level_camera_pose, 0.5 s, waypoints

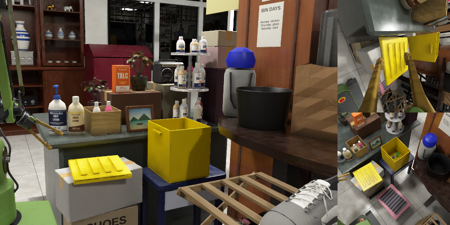R -531 404 1473, 65 66 39, 55 -75 35, 65. Camera 1158, 0 17 98, 100 -2 0
R367601618565566539555425535065

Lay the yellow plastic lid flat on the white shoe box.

done
